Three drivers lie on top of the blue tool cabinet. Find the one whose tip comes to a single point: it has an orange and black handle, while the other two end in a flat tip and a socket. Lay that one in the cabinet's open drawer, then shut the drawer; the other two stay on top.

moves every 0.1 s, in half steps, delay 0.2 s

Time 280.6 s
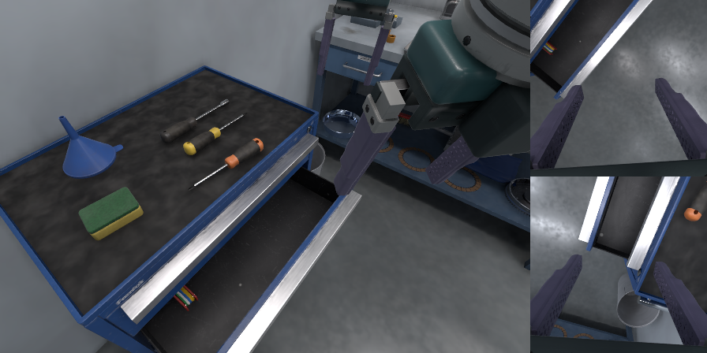C548 R536570377491599487408497539080e587518415 L527550293497597525599500514080e555511233

hold
R489506497497502503500
R470518495494508506500
R448530492490514510500
R429540490486518514500
R417546488483520517500
R407548487481522518500
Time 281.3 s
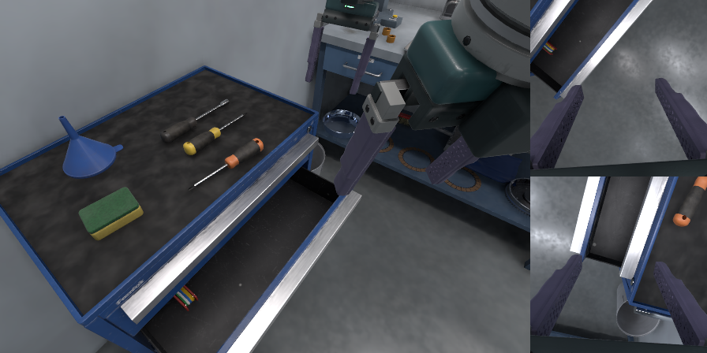C548 R529574376486597483411495545080e586521414 L527550293497597525599500514080e555511233

R404546487483524519500
R404544487483526519500
R408540485483526519500e473540448
R411534485484524518500
R425528488487520515500
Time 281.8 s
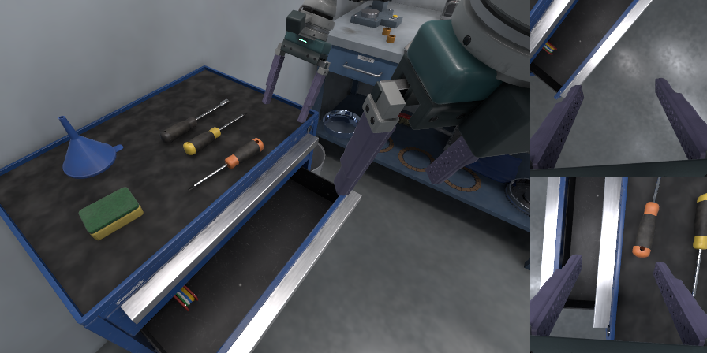C548 R505587372467590472424492564080e579531404 L527550293496597525599500514080e555511233

R441520493490516513500
R466512496494510508500
R487506498
hold
hold
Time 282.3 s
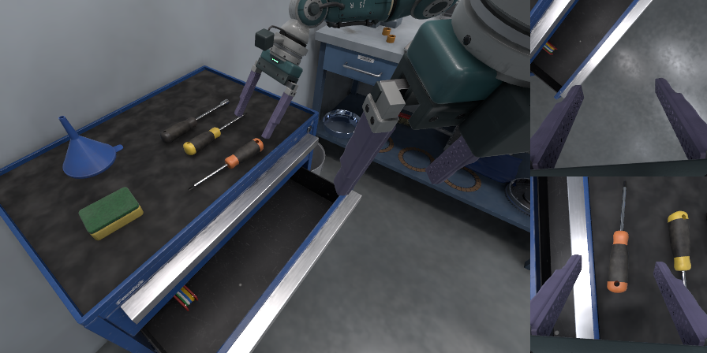C548 R490592369454584469434491574080e572536394 L527550293496597525599500514080e555511233

hold
R496520501500500500472
R493540501
R489558500501500501500
R489564503
R490560501
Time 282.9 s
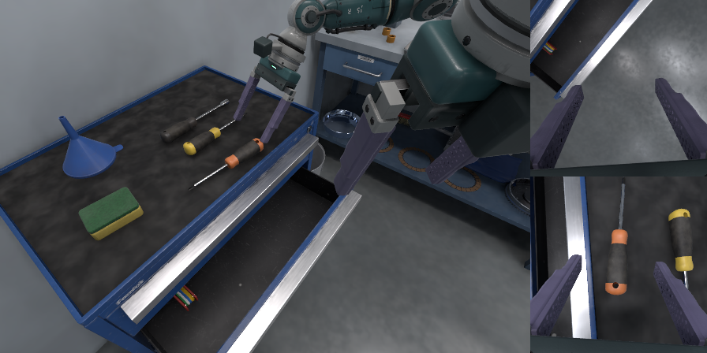C548 R489595370454584469434491575080e571537393 L527550293497597525599500514080e555511233

R493546501
R494536500
R494530500
R497516500
hold
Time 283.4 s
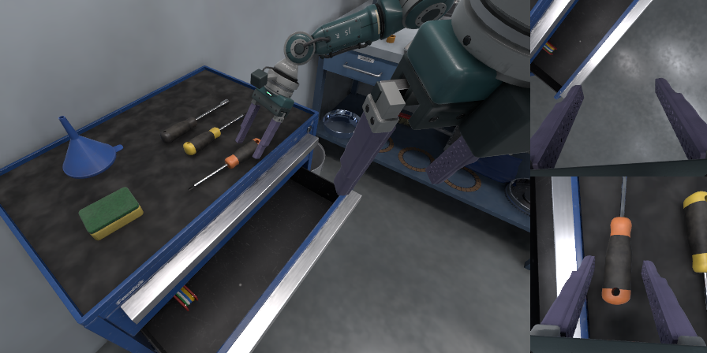C548 R487610370454583470434490574052e565537387 L527550293497597525599500514080e555511233

R500502500
hold
hold
hold
R500500500500500500460
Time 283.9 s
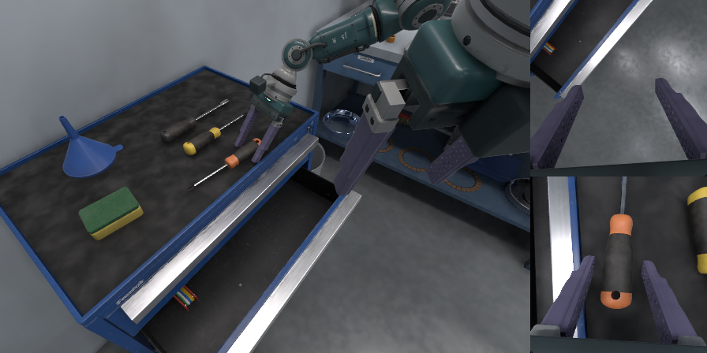C548 R486613370454583470434490575052e564537385 L527550293497597525599500514080e555511233

R500500500500500500460
R500500500500500500460
hold
R500500500500500500460
R500500500500500500460
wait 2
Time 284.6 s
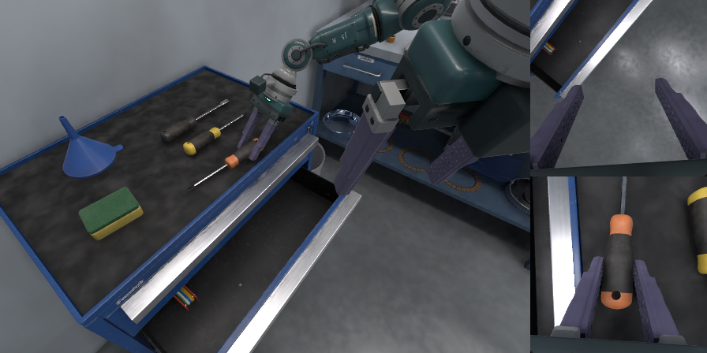C548 R486613369454583470434490575032e564537385 L527550293497597525599500514080e555511233

R503486500
R507464496
R519450491e541506522
R536452482500500500500
R560472476
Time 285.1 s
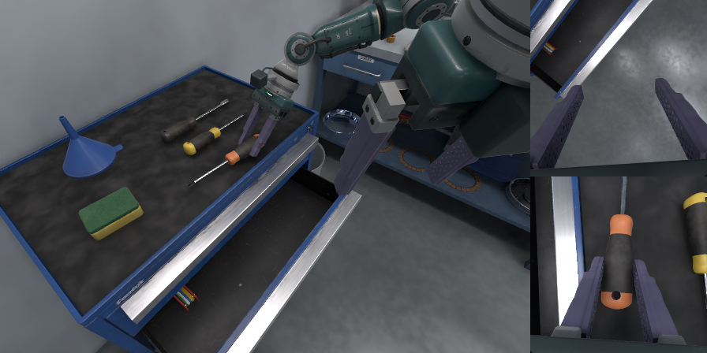C548 R487608369454584470434490575032e566538387 L527550293497597525599500514080e555511233

R584498469500502500500
R600518465501502501500
R603526463
R590524469
R568518476500500500500
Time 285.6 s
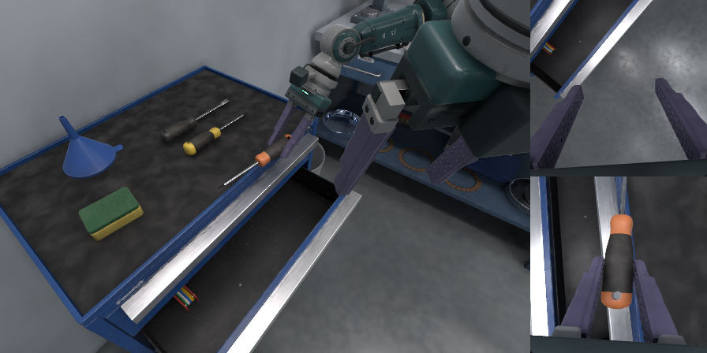C548 R507605362453584472435488575032e585540391 L527550293497597525599500514080e555511233

R541510485
R519504493
hold
R500500500
hold
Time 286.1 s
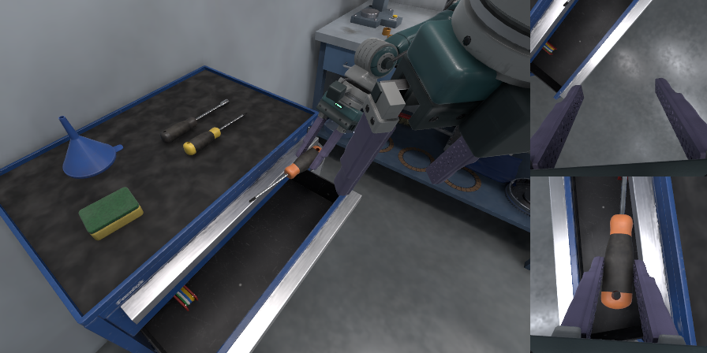C548 R520608358453584473435488575032e599540389 L527550293497597525599500514080e555511233

hold
R500506500e504508493 L500506500e500506500
R500516500e504520493 L500516500e500516500
R500528500e503530497 L500528500e500528500
R500538500e500538500 L500538500e500538500
R499548499e499542499 L500548500e503546500
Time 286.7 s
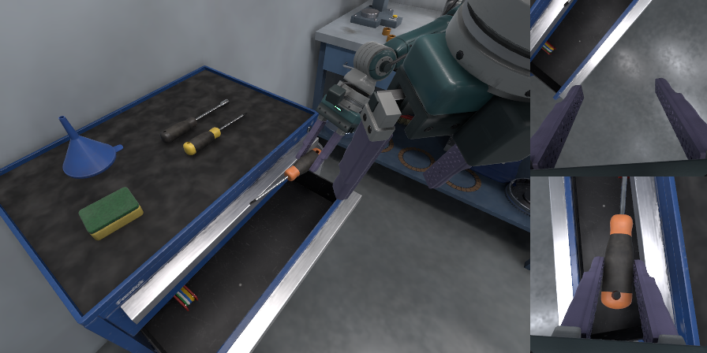C548 R520611358453584472435488575032e599542388 L527553293497597525599500514080e555513233

R499550499e499544499 L500552500e503548500
R500548500e500544500 L500550500e501546499
R500544500e501544501 L500544500e500544500
R500546500e500544500 L500546500e500544500
R500542500e501542501 L500542500e500542500
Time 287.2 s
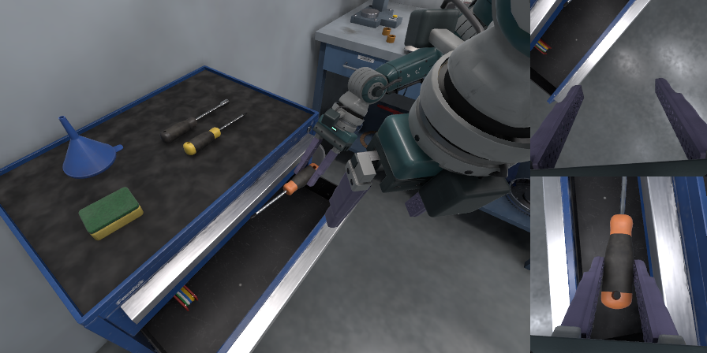C548 R520623358453584472435488575032e598553388 L527565293497597525599500514080e556524233

R500542500e501542501 L500544500e500544500
R500542500e501542501 L500542500e500544500
R500540500e503542500 L500540500e500542500
R500542500e503542500 L500542500e500542500
R500542500e503542500 L500542500e500542500
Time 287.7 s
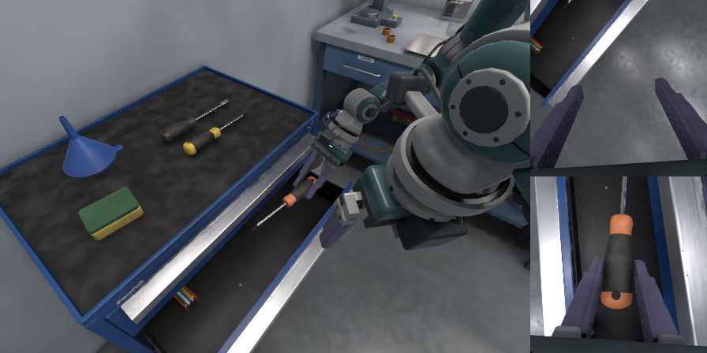C548 R520635358453584472435488575032e598564388 L527577293497597525599500514080e556535233

R500542500e501542501 L500542500e500542500
R500542500e501542501 L500542500e500542500
R500542500e501542501 L500542500e500542500
R500542500e500542500 L500542500e500542500
R499540501e500542500 L500542500e500542500
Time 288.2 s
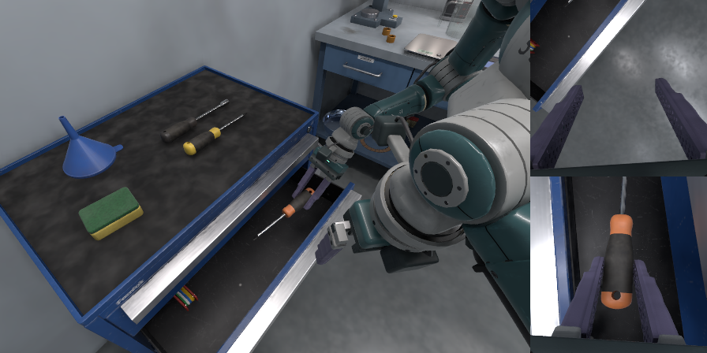C548 R520646358453584472435488575032e598575388 L527588293497597525599500514080e556547233

R499538501e503542500 L500540500e500542500
R500530500e504540502 L500532500e496538501
R501520499e506530503 L500518500e496526501
R500508500
hold
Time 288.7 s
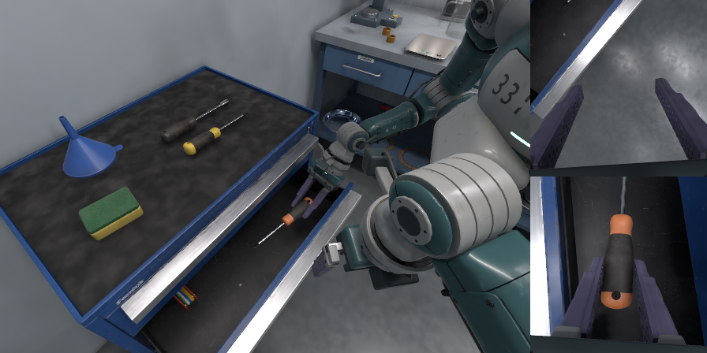C548 R520656358453584472435488575032e599586388 L527598293497597525599500514080e555557233

hold
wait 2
R499502501
R494518511500502503500
R488536520
R485556522
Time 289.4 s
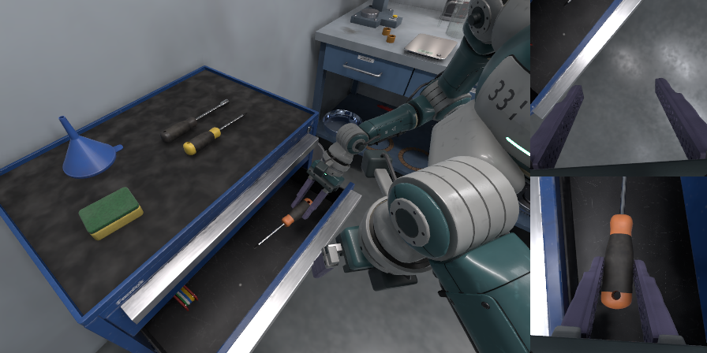C548 R520656358453584473435488575032e599588388 L527598293497597525599500514080e555559233

R484568518
R486564514
R490552510
R493538507
R494530506
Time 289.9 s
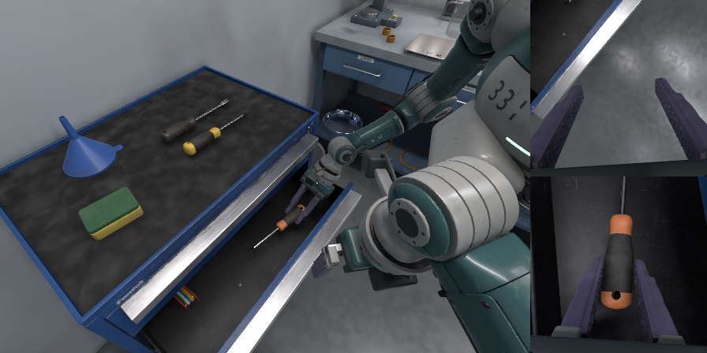C548 R516670362452583473436488576032e590590388 L527598293497597525599500514080e555559233

R496526504
R496524504
R497516503
hold
hold
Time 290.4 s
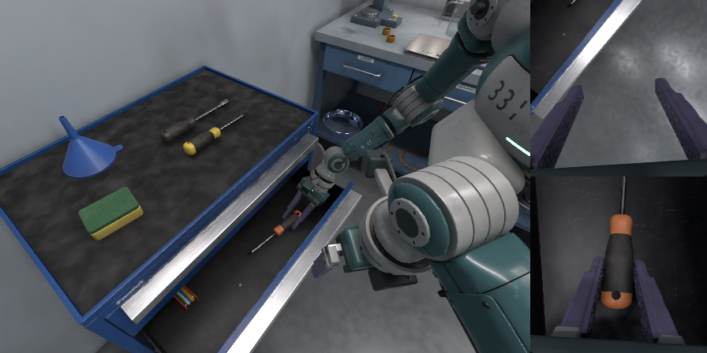C548 R514679364451583473436487576032e583590386 L527598293497597525599500514080e555559233

hold
R499500501501500501515
hold
hold
hold
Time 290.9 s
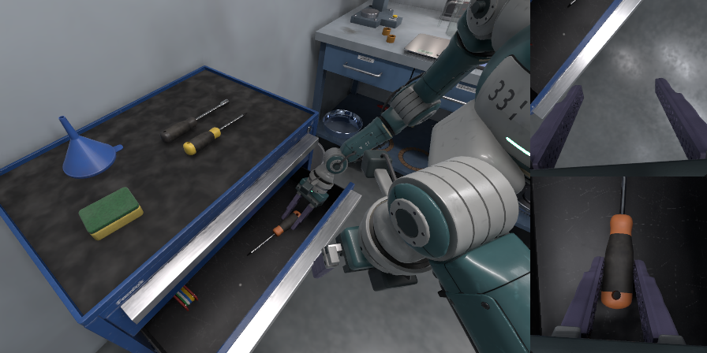C548 R514679364451583473436487576032e582590385 L527598293497597525599500514080e555559233

hold
hold
R503488497499500499500
R509466495
R513438493
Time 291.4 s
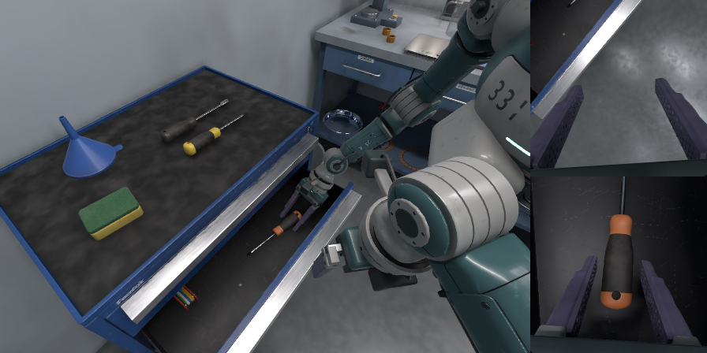C548 R514679364451583473436487576047e582590385 L527598293497597525599500514080e555559233

R517414489
R520400486501502501500
R522398485
R520408483
R514430486
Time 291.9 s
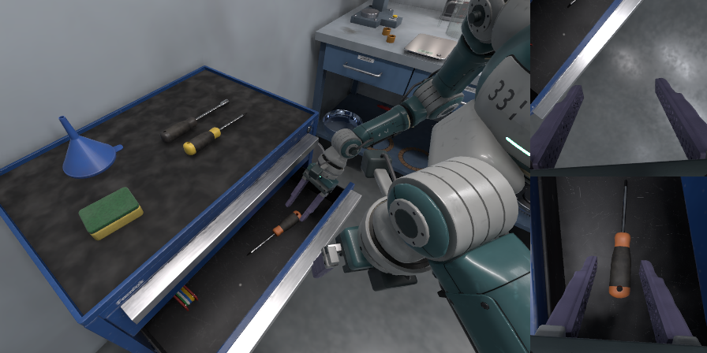C548 R518659361451583474437487576047e595588389 L527598293497597525599500514080e555559233

R510454490
hold
R501496499
hold
hold
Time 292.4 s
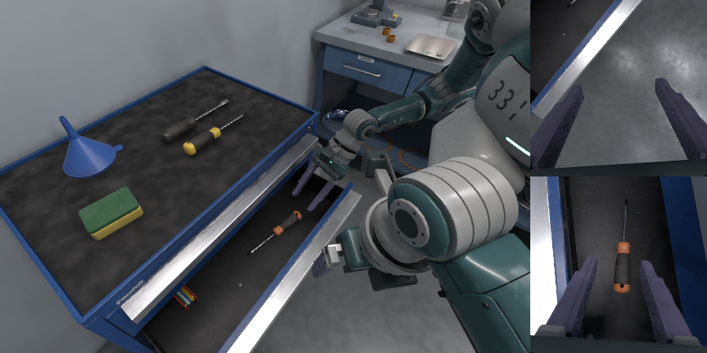C548 R521646359451583474437487576047e602586392 L527598293497597525599500514080e555559233

R519500485496504501460
R539500471494508503460
R559500457490512504460
R570498449489516505500e588486433
R581498442487518507500e604474389
R586498440486520508461e602456375
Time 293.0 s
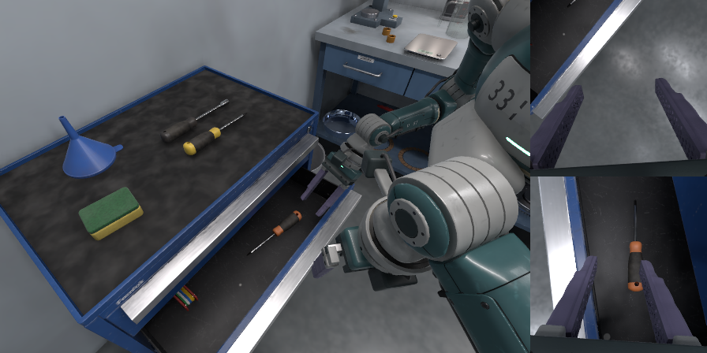C548 R528646354448581473441489580047e611585387 L527598293497597525599500514080e555559233

R582504444486522505500e582442389
R576514449486522505500e556444414
R555534462486524503500e525468448
R532554481487524498500e498500477
R500554503490520496500e479522495
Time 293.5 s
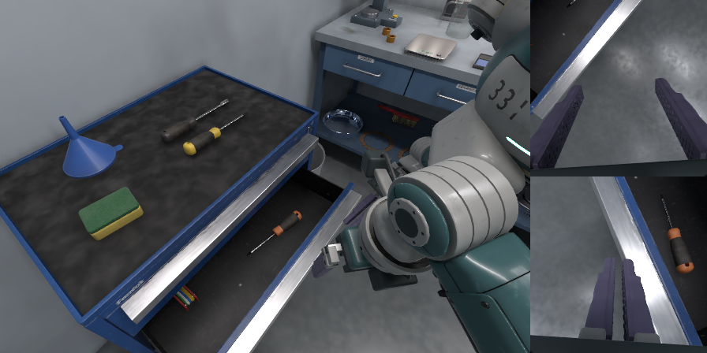C548 R549647339439575474457497590003e633574360 L527598293497597525599500514080e555559233

R478544518493514496500e472530499
R465526528497508497500
R460510533
R452502540
R444500545
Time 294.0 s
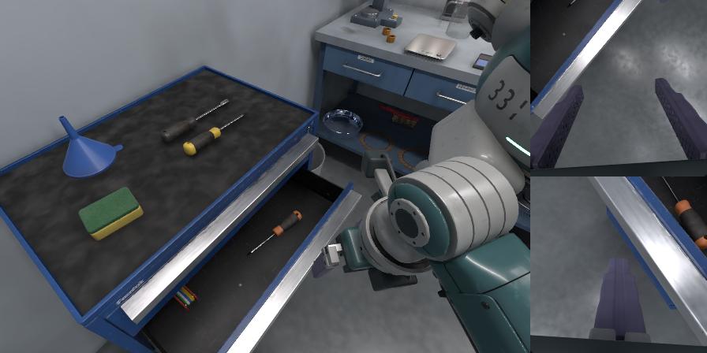C548 R550658339436574478472504596000e629578358 L527598293497597525599500514080e555559233

R431500555
R429498556
R437498552
R438498551
R437498552
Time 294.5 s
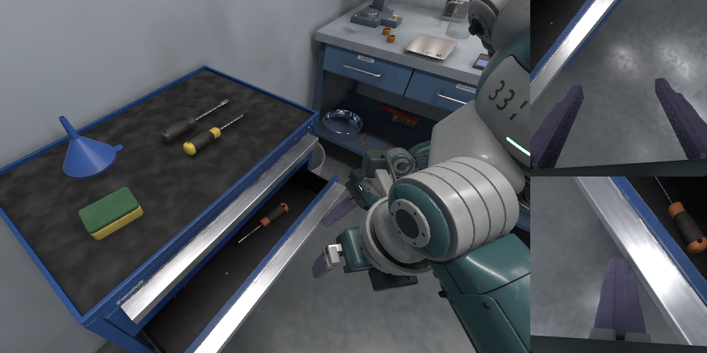C548 R535659351437574478472505596000e620585364 L528598293497597525599500514080e555559233

R437498552
R444498545
R457498536
R470498526
R477498519
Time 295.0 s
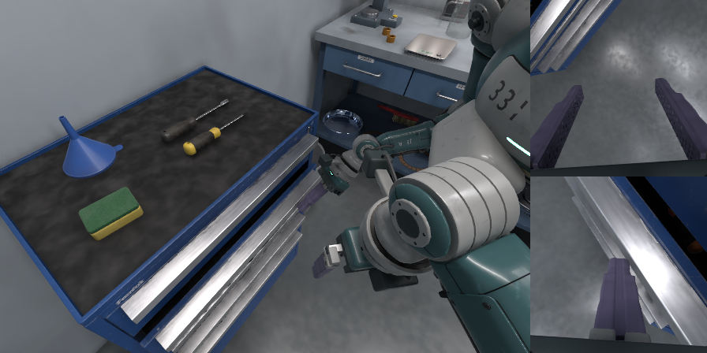C548 R520659364437574478472505596000e607590373 L528598293496597525599500514080e555559233

R486500511
hold
hold
R512494492501502501540
R530484477501502501540
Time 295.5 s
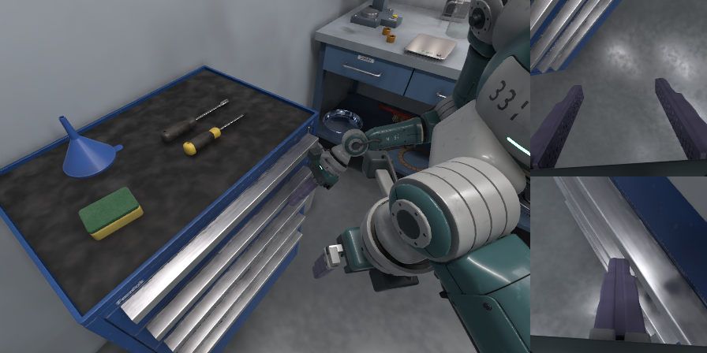C548 R515659367437574478472505596000e603591376 L528598293497597525599500514080e555559233

R553476457500500500540
R565470446500500500540
R569466445500500500540
R568466446500502500540
R555474456500502500540
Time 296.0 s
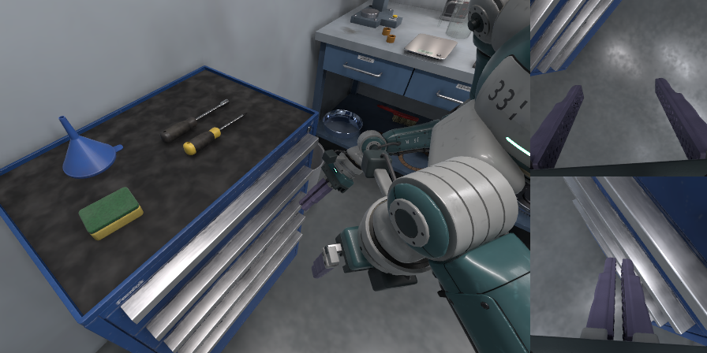C548 R522655362436574479473504596006e614588369 L527598293497597525599500514080e555559233

R538482467501500501540
R519490482501498501540
R507496493499498501534
hold
hold
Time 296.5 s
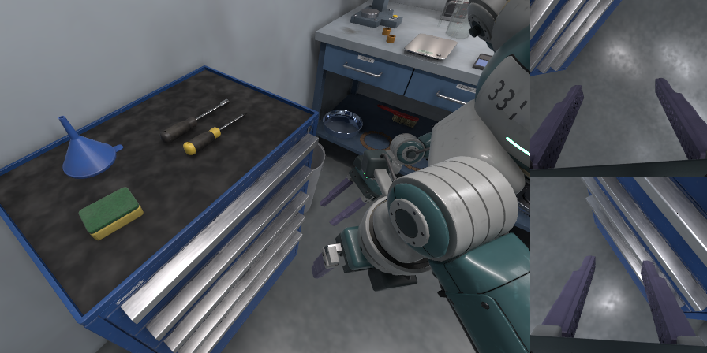C548 R536648351436574480474503596051e626581359 L527598293497597525599500514080e555559233

hold
hold
hold
hold
hold
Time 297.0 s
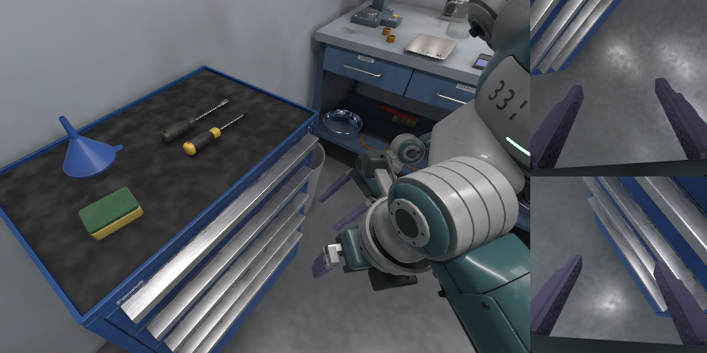C548 R537648350436574479473504596080e626581360 L527598293497597525599500514080e555559233

hold
hold
hold
hold
hold
